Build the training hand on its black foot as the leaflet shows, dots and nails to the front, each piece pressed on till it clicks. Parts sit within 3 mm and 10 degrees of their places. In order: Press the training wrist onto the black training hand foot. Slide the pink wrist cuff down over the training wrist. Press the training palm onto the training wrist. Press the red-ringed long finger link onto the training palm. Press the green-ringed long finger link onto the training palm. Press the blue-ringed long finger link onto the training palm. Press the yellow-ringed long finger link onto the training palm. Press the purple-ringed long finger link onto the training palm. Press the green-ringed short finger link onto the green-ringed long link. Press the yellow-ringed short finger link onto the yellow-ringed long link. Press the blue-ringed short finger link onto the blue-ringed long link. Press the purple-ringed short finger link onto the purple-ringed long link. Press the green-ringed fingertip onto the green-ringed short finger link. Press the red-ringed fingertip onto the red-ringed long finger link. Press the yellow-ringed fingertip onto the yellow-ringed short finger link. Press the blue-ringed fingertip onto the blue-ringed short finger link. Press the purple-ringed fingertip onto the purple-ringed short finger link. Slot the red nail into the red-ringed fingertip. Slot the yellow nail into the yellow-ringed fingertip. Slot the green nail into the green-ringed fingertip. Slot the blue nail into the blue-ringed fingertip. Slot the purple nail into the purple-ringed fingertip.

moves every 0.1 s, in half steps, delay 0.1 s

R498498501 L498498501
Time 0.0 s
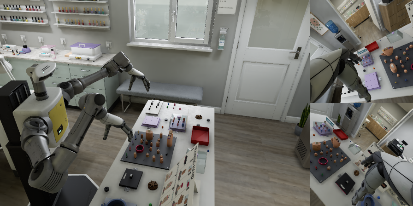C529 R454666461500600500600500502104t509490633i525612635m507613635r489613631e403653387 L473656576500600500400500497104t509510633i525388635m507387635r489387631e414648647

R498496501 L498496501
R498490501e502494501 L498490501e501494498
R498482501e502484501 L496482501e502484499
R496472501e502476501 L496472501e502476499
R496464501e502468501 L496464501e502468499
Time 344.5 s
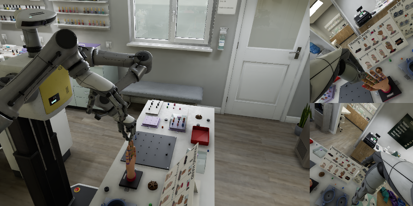C529 R460592400500600500597500476104t509490633i525612635m507613635r489613631e391579342 L468668460506600498402507521000t518455633i518443635m507451568r489454560e483596541

Lt503476488
Lt503475488
Lt503475489
Lt503475489
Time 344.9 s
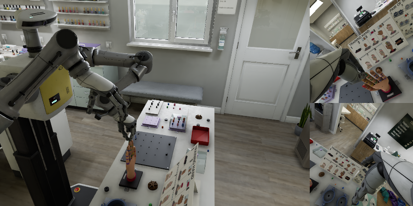C529 R460592400500600500597500476104t509490633i525612635m507613635r489613631e391579342 L468667460506600499402506521000t518455633i518443635m507451568r489454560e483596541

Lt502481492i504519491
Lt500493498i501507498
L499500502t500500499i500499500
Lt500501500
L499502502i500500499
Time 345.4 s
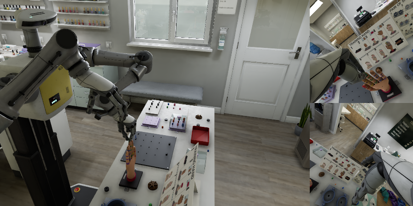C529 R460592400500600500597500476104t509490633i525612635m507613635r489613631e391579342 L468667460506600499402506521000t517457633i518442635m507451568r489454560e483596541

L499500502t500501500i500499500
Lt500502500i500497500
L499496502t499506500i499493500m500501503r500501503e500494500
Lt499507500i499493500m500502505r500501506e501494502
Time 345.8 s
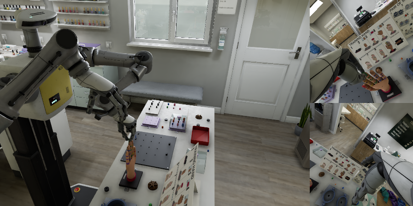C529 R460592400500600500597500476104t509490633i525612635m507613635r489613631e391579342 L468668460506600499402506521000t517460634i518439635m507452569r489454560e483596541

L497492503m500501508r500501507
L497486503t500503501r500501506
L499464504m499499504r500501505
L505452511m499500502r500501504e502462516
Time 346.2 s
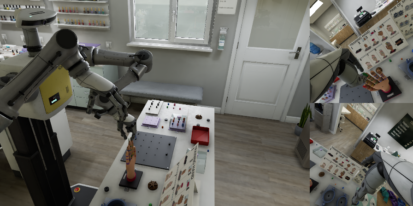C529 R460592400500600500597500476104t509490633i525612635m507613635r489613631e391579342 L468664460506600499402507521007t516466634i517433635m507453576r489456569e483594541

L516474531m499500502e502472539
L533512553501502502500m500500502r500501501e500496568
Re502498501 L546544573m500500502e496520592
L554562585m500500502e489530600
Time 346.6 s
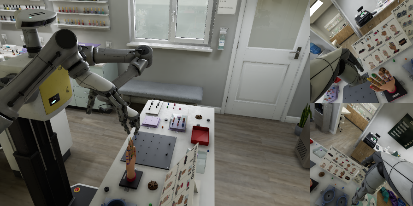C529 R460592400500600500597500476104t509490633i525612635m507613635r489613631e391579342 L473663467506600499403506522007t516466635i517433635m507453578r489456571e483590548

L555572589501502502500e484532602
L556570586e479526599
L546570587501502502500e474528596
L536568588e470528591
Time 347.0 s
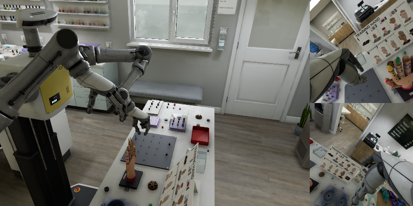C529 R460592400500600500597500476104t509490633i525612635m507613635r489613631e391579342 L486679486504600500403504523006t516466635i517433635m507453580r489457571e478597573

L518568590499502502500e465532586
L500566593e463528578
L480566596500502500500e460526577
L466564596501502502500
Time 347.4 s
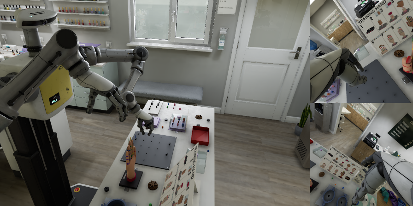C529 R460592400500600500597500476104t509490633i525612635m507613635r489613631e391579342 L488692503503600499403503524006t516466635i517433635m507453580r489457571e473602587

L454562597501502502500
L449560596501502502500
L447562597e446520568
L451562594499502502500e446514562
